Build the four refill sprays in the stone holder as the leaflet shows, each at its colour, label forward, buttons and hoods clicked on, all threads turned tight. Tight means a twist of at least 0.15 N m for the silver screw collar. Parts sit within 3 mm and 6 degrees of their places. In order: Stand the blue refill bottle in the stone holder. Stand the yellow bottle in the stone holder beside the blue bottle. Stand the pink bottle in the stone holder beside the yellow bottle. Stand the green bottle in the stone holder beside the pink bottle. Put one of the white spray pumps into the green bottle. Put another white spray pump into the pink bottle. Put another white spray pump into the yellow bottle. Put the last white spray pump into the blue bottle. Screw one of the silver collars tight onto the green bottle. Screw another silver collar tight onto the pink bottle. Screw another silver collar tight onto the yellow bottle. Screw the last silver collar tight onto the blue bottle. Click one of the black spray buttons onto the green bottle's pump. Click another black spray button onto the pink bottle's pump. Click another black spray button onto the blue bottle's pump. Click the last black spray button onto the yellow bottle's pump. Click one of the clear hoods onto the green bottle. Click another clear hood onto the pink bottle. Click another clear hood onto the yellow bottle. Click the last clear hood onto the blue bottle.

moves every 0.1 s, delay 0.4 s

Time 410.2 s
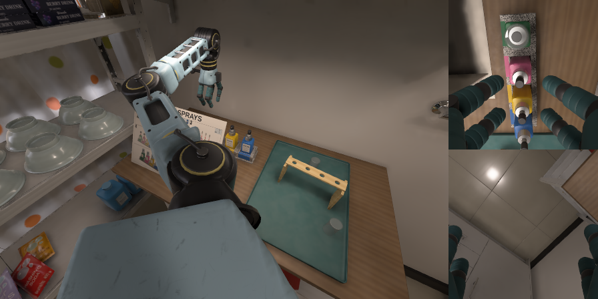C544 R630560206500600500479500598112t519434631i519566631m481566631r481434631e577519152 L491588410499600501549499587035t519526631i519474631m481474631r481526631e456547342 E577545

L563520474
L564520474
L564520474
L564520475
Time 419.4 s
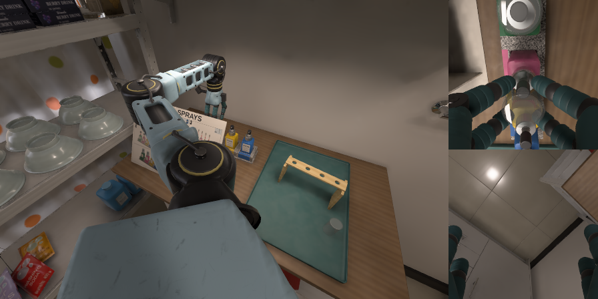C544 R630560206500600500479500598112t519434631i519566631m481566631r481434631e577519152 L493607407500600498548501588013t519515630i519485630m481483631r481517630e454550341 E577545

L500508498
L499507498
L499507498
L499507499
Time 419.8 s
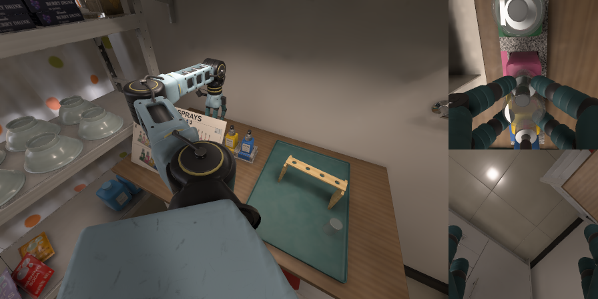C544 R630560206500600500479500598112t519434631i519566631m481566631r481434631e577519152 L493611407500600498548502588012t519515630i519486630m481484630r481517630e455551342 E577545

Le501504500
L500506500
hold
hold
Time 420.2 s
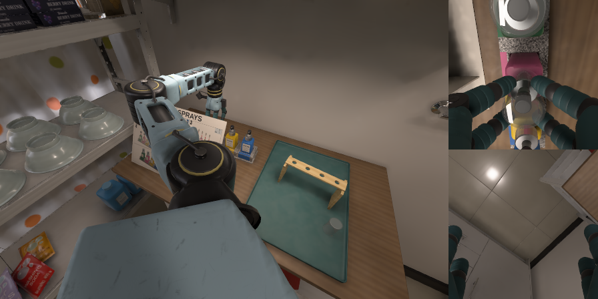C544 R630560206500600500479500598112t519434631i519566631m481566631r481434631e577519153 L493613407500600498548501588012t519515630i519486630m481484630r481517630e455551342 E577545

hold
L499500501500500500500
hold
hold
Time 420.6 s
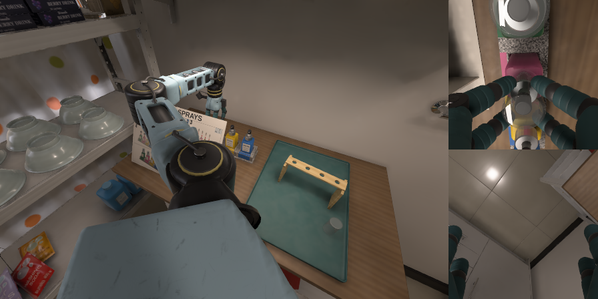C544 R630560206500600500479500598112t519434631i519566631m481566631r481434631e577519153 L493612408501600498548501588012t519514630i519486630m481484630r481517630e455551343 E577545

hold
hold
hold
L499499499
hold
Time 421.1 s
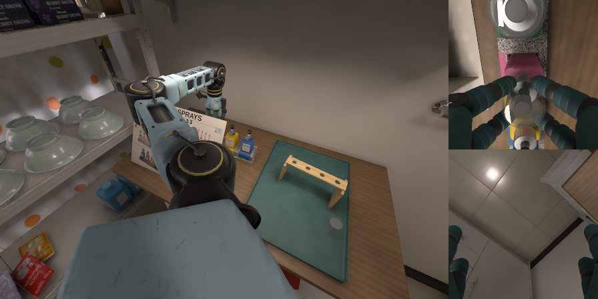C544 R630560206500600500479500598112t519434631i519566631m481566631r481434631e577519153 L493612408501600498548501588012t519514630i519486630m481484630r481517630e455551342 E577545

hold
hold
hold
hold
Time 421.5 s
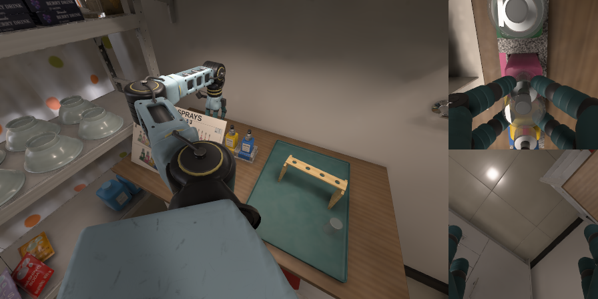C544 R630560206500600500479500598112t519434631i519566631m481566631r481434631e577519153 L493612408501600498548501588012t519514630i519486630m481484630r481517630e455551342 E577545

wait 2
Lt499488495i500519491m500520491r500480492
Lt499494497i500511495m500512495r500487495
Lt499504501i500498500m500499500r500500499
Lt499511501i500489501m500491501r500508501
Lt499511501i500488501m500490501r500509501
Lt500511501i500488501m500490501r500509502
Lt500504501i500494501m500495501r500505501
Li500498500m500499500r500502500
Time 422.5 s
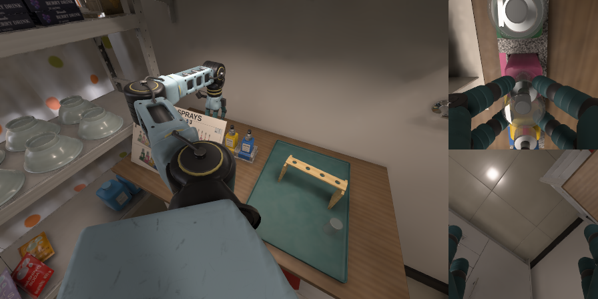C544 R630560206500600500479500598112t519434631i519566631m481566631r481434631e577519152 L493612407501600498548501588016t519517630i519484630m481482630r481518630e455551342 E577545

L500497499t500498500i500501500
L500489498r500499500
L500478498
L500461498
